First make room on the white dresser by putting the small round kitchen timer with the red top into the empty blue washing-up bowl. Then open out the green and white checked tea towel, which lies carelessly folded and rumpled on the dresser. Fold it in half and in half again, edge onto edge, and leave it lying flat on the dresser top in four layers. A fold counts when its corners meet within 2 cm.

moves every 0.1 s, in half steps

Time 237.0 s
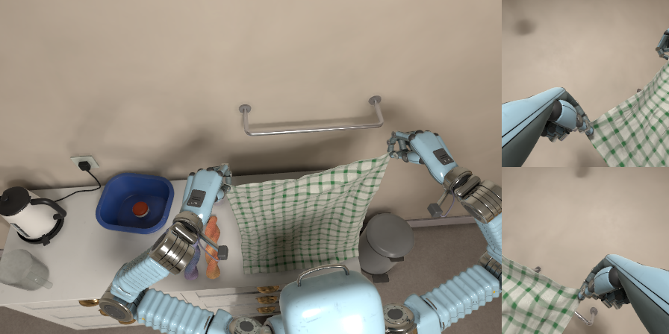C559 R587698380468589532470459586000t519583625i519594628m506569579r490565558l478562551e654733314 L480702360527589536482541411000t517421626i518406628m507429580r491435557l478438551e416737299

R497508522 L499512516
R499506524 L498512518
R499506522 L499512516
R497508522 L499512514
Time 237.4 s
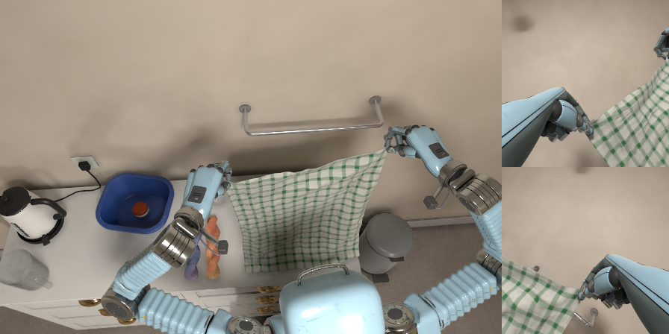C559 R586700385468589532470459586000t519583625i519594628m506569579r490565558l478562551e653734316 L480705363527589536482541411000t517421626i518406628m507429580r491435557l478438551e416739301

R497508522 L499512516
R497508524 L499512516
R497508522 L499512514
R500506516 L499510512
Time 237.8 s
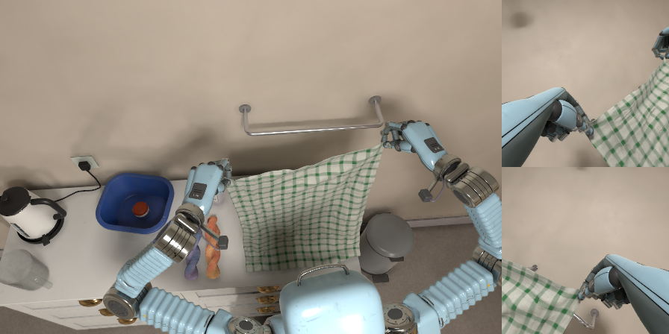C559 R586702390468589532470459586000t519583625i519594628m506569579r490565558l478562551e652736319 L480707367527589536482541411000t517421626i518406628m507429580r491435557l478438551e416742302

R500502508
hold
hold
L500500500
